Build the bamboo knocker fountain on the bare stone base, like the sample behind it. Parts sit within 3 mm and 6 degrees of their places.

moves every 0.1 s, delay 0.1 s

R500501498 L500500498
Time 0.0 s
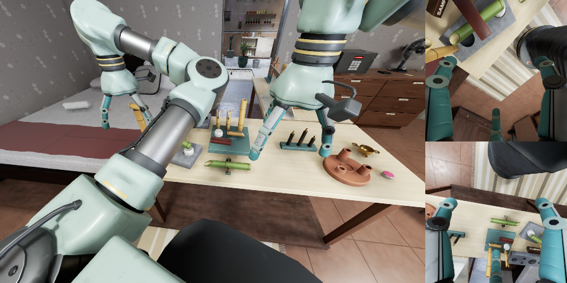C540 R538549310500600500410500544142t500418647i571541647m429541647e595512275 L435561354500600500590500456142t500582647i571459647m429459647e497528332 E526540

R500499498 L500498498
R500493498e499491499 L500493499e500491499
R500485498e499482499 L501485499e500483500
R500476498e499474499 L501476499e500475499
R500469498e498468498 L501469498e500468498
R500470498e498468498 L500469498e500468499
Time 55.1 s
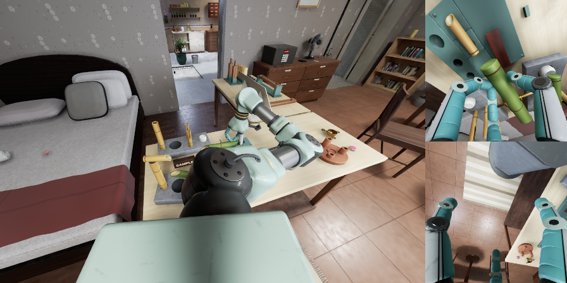C542 R590548238500600500493500600142t500418647i571541647m429541647e588511170 L520621391484598494531500405022t500529646i507487641m495487641e570583337 E586542

L434482548499500506500
L434484548499500506500
L434486548499499506500
L435489547499500506500
L436493546499500505500
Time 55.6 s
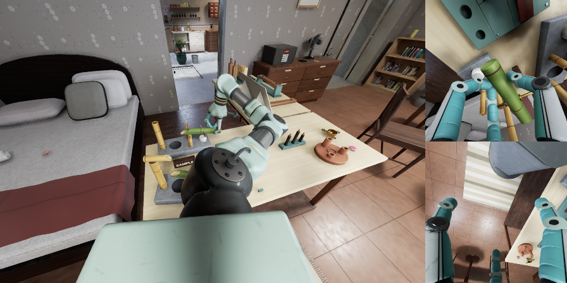C542 R590548237500600500493500600142t500418647i571541647m429541647e588511170 L497616409476597492531500405022t500529646i507487641m495487641e548579358 E586542

L444499540499500504500
L453506533500500503500
L469513522
L483517512501500502500
L493515504
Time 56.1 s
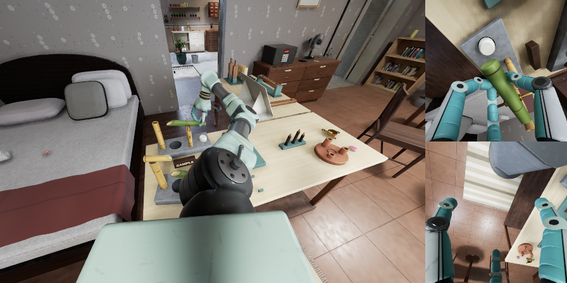C542 R590548237500600500493500600142t500418647i571541647m429541647e589511170 L480618421472596491531500405022t500529646i507487641m495487641e529578367 E586542

hold
hold
hold
L499500499
hold
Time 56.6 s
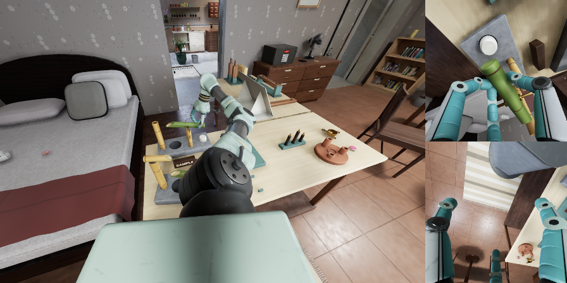C542 R590548237500600500493500600142t500418647i571541647m429541647e588511170 L479620422471595491531501405022t500529646i507487641m495487641e528580367 E586542

hold
hold
L499503499499500500500
L499505499498500500500m511516489
L498508499
L498509499498500499500
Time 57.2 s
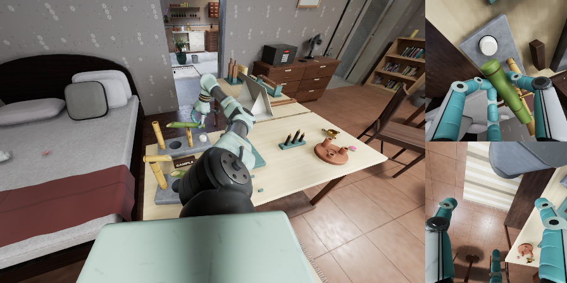C542 R590548237500600500493500600142t500418647i571541647m429541647e588511170 L479622422471595490531499405022t500529646i507487641m495487641e527580367 E586542

L499509499
L499509498
L499510498
L499511498
L499515499
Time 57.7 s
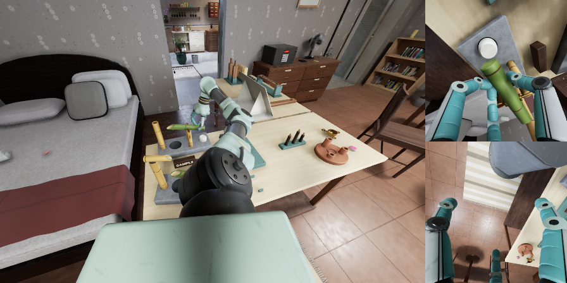C542 R590548237500600500493500600142t500418647i571541647m429541647e588511170 L479625422472595489531498405022t500529646i507487641m495487641e527582367 E586542

L500518499
L499521499
L499521499
L499519499
L500516499
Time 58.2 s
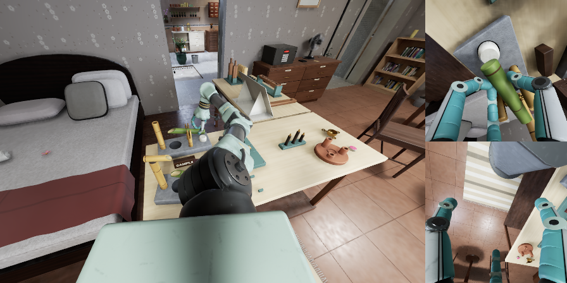C542 R590548237500600500493500600142t500418647i571541647m429541647e588511170 L479633422472595489531498405022t500529646i507487641m495487641e525586366 E586542

L499512499
L499509498
hold
hold
L499501499
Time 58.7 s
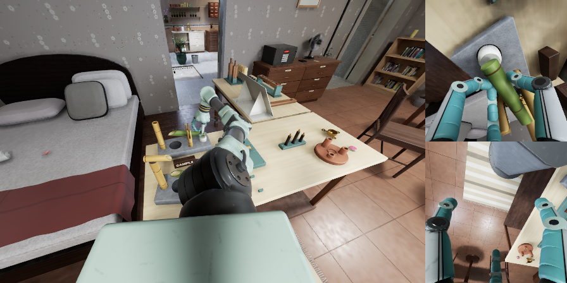C542 R590548237500600500493500600142t500418647i571541647m429541647e588511170 L479637422472595489531498405022t500529646i507488641m495487641e525588365 E586542

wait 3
Lt500480492i492511493m508512492
Lt500493498i497504498m503504498
Lt500501500i501500500m499500500
Lt500502500i502499500m498499500
Lt500503499i503498500m497498500
Lt500503499i504498500m496498500
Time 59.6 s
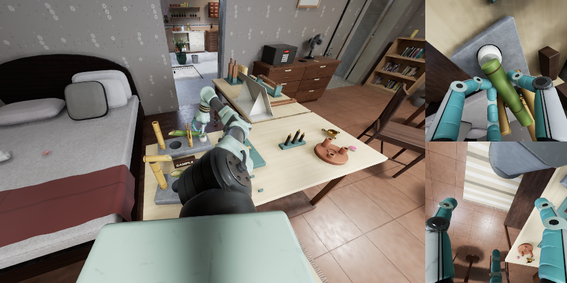C542 R590548237500600500493500600142t500418647i571541647m429541647e588511170 L479637422472595489531498405026t500531647i508487641m493486641e525588365 E586542

Lt500509500i517494504m481494504
Lt500507501i519495505m480495505
Lt500502500i517497504m482497504
Lt500499500i510499502m489499502
L500499499t500498500i505500501m494500501
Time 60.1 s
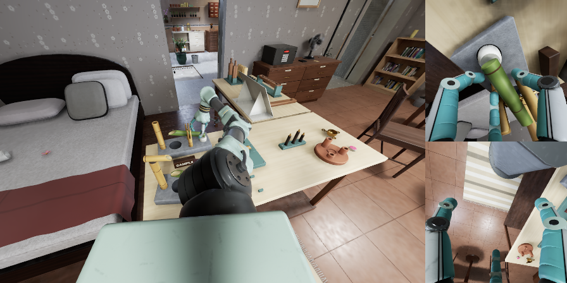C542 R590548237500600500493500600142t500418647i571541647m429541647e588511170 L479637422472595489531498405053t500538646i528482645m473482645e525588365 E586542

L501495500i503500501
L502489500m498500501
L504481501
L507475502
L507473502
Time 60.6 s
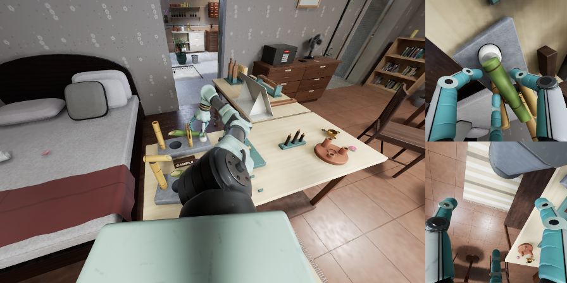C542 R590548237500600500493500600142t500418647i571541647m429541647e588511170 L480633422472595489531498405057t500537647i531482646m468482647e526585366 E586542

L506476502
L503484501
hold
L500498499
hold
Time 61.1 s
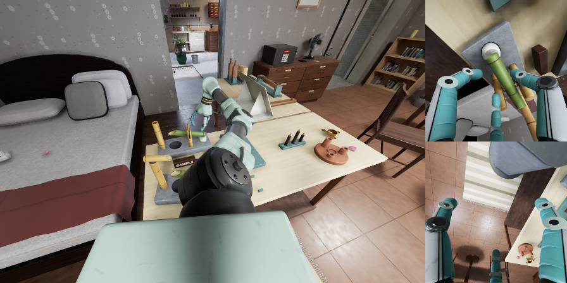C542 R590548237500600500493500600142t500418647i571541647m429541647e588511170 L482625423472595489531498405057t500537647i531482647m468482647e527581367 E586542

hold
L507501492500510499500t500504500i504498500m497498500
L514502485501520498500t500509500i508495500m492495500
L522502479501531497500
L525502475501536497500e551504476
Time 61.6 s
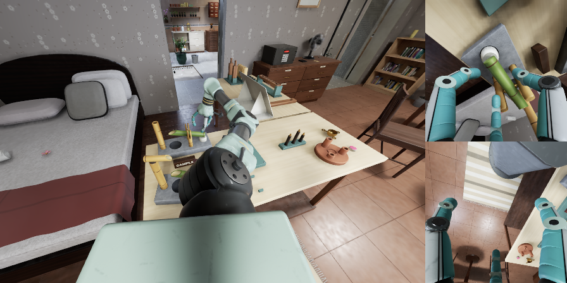C542 R590548237500600500493500600142t500418647i571541647m429541647e589511170 L487626419473596496510498400073t500545647i538478647m461478647e535584363 E586542

L525502474500540497500m498499500
L524503475499541497500
L522503476499541497500i501500500
L522504477498541496500
L521504477498541496500
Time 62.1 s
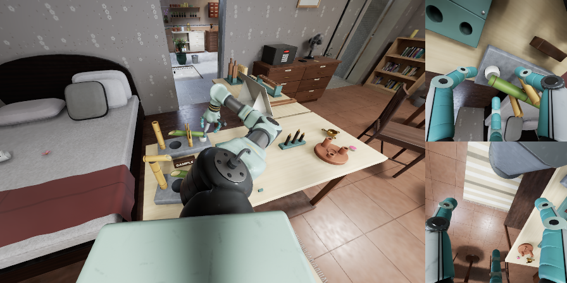C542 R590548237500600500493500600142t500418647i571541647m429541647e588511170 L496627410479597509455498411075t500546647i539477646m461477647e552583354 E586542

L521504478498541497500
L521503479498542497500
L521503479497542497500
L520503479496542498500
L520504480496541498500
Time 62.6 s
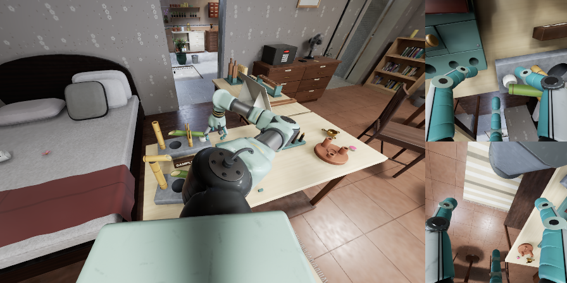C542 R590548237500600500493500600142t500418647i571541647m429541647e588511170 L505628402490598515413499450075t500546647i540477646m461477647e562577348 E586542

L519504480496541498500
L520504480496541499500
L520505480496542499500
L520505480496542499500
L520505480496542500500
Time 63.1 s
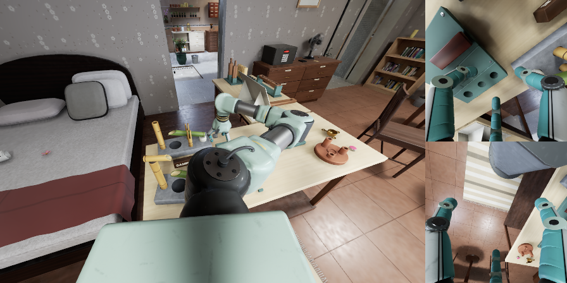C542 R590548237500600500493500600142t500418647i571541647m429541647e588511170 L514630395499599512400499505075t500546647i540477646m461477647e568569344 E586542

L520505480496541500500
L521506480496541501500
L521506480496541501500
L521507480497542501500
L522509479497542502500
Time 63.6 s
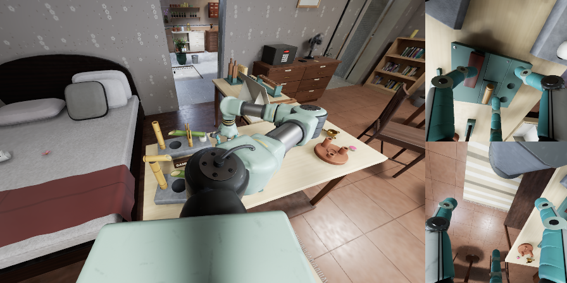C542 R590548238500600500493500600142t500418647i571541647m429541647e588511170 L523632387503600506419499559075t500546647i540477646m461477647e572562340 E586542

L522510479497542502500
L523513479497541503500
L522516479497541503500
L520521481498540503500
L515524485498533502500
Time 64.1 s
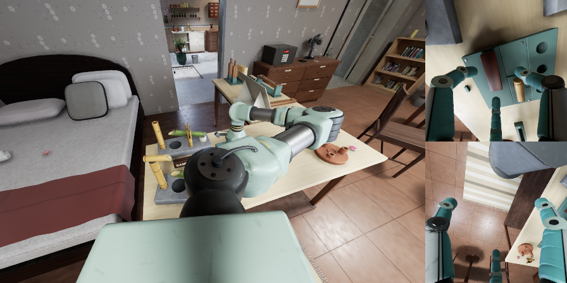C542 R590548238500600500493500600142t500418647i571541647m429541647e588511170 L532638379501600501463500593075t500546647i540477646m461477647e578561332 E586542

L508524491499524502500
L503518495
hold
L500504498500502500500
L499501499
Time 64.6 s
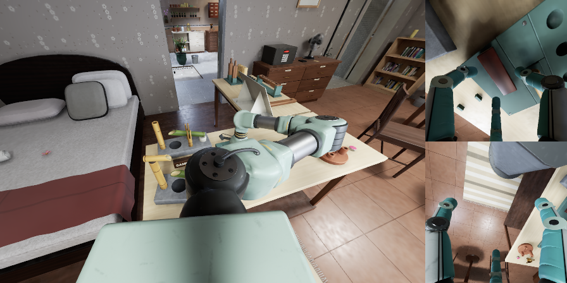C542 R590548238500600500493500600142t500418647i571541647m429541647e588511170 L533643378500600500479500598075t500546647i540477646m461477647e579566329 E586542

hold
hold
hold
L499507499t500496500i496502500m504502500
L500514499t500488500i490506500m510506500
L500519499501499500500t500488500i490506500m510506500e500512497
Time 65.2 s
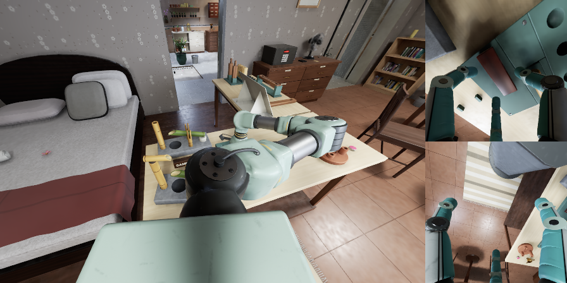C542 R590548238500600500493500600142t500418647i571541647m429541647e588511170 L533646378500600500479500598063t500539647i534480647m466480647e579567329 E586542

L500519499t500488500i490506500m511506500e500511497
L499513499t500488500i490506500m511506500
L499508498t500499500i498501500m502501500
Lt500496498i497503498m503503498
Lt500493496i494506496m505506496
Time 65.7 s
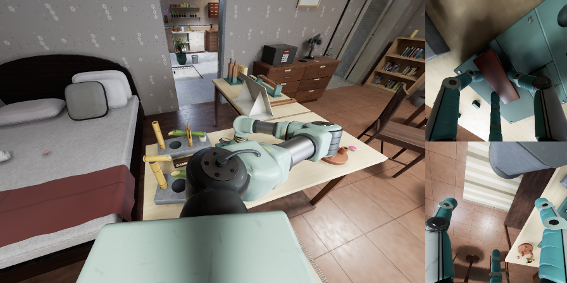C542 R590548238500600500493500600142t500418647i571541647m429541647e588511171 L533650378500600501478499598047t500533647i526483647m474483647e579570329 E586542

Lt500490496i493507496m507507496
Lt500489497i493507497m507508497
Li494507498m505507498
Lt500490498i495507499
L499495500500499500500i497507499m504508499
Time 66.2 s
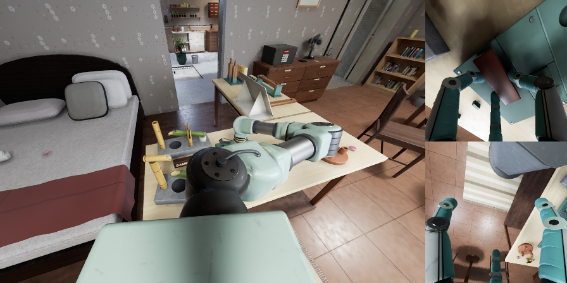C542 R590548238500600500493500600142t500418647i571541647m429541647e588511171 L533650378500600501478499598042t500532647i523485645m477485645e579570329 E586542

L498485500500497500500
L492473504500490500500
L482460509500482500500
L470454516501473500500i497508498m503508497
L458453522501466500500
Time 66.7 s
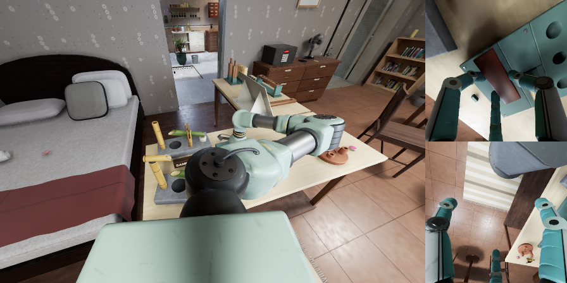C542 R590548238500600500493500600142t500418647i571541647m429541647e588511171 L529639380499600501463499593042t500533647i524485645m477485646e577563333 E586542

L450458527501462500500
L446463529501461500500t500489496i498507498m501508498
L445468530501460500500
L445472530501460501500
L445474530500460501500i499507499
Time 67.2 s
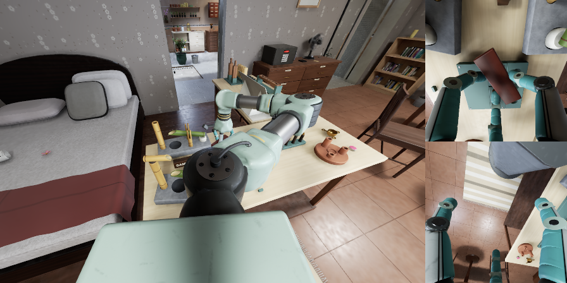C542 R590548238500600500493500600142t500418647i571541647m429541647e588511170 L507623393498600501417498556043t500533647i524486645m476486645e564556349 E586542

L444476530500460501500t500489497i493504498m507505498
L443477531501460501500
L441479532501460501500
L439481533501460501500i496506498
L438483533500461501500
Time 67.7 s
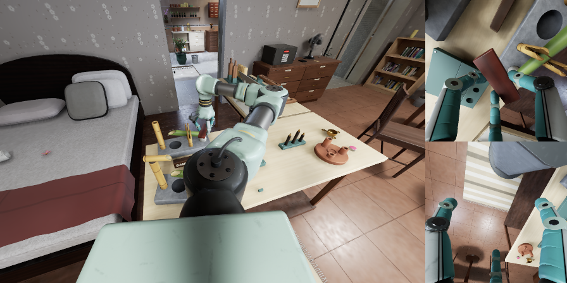C542 R590548237500600500493500600142t500418647i571541647m429541647e588511170 L486615405497600500400497509040t500532647i521485645m479485645e544557364 E586542

L442487531500465501500
L449492527500472501500i498507498m503507498
L463500519501480501500
L477508511501487501500i496505498m504506498
L489511505
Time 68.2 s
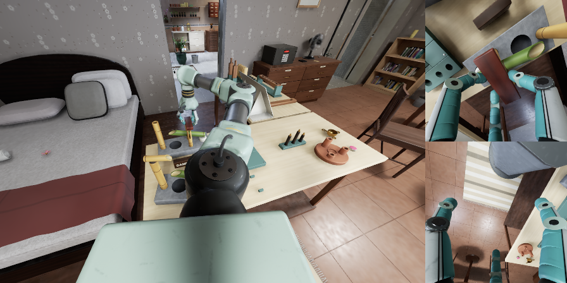C542 R590548237500600500493500600142t500418647i571541647m429541647e589511170 L468612415496600498404495472040t500532647i521485645m479485645e524559371 E586542

hold
L498505500501499500500
hold
hold
hold
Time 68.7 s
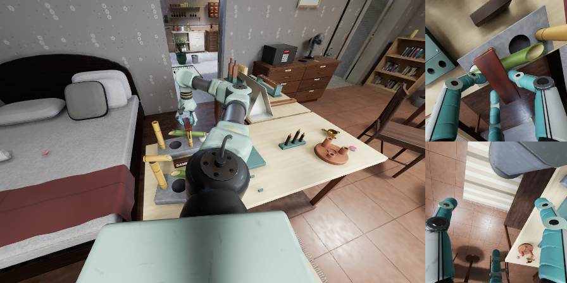C542 R590548237500600500493500600142t500418647i571541647m429541647e588511170 L467614416495600499405495469040t500532647i520485645m479485645e523559372 E586542

hold
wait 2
L500502499
L500504499
L499506499499500499500
L499506499
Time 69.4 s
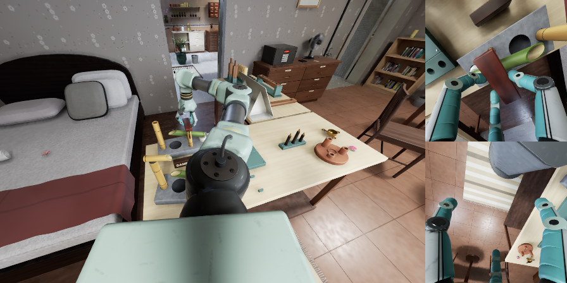C542 R590548237500600500493500600142t500418647i571541647m429541647e588511170 L467616416496600498405496469040t500532647i520485645m479485645e523560372 E586542

L499507499
L499507499
L499507499
L499507499
L499507499
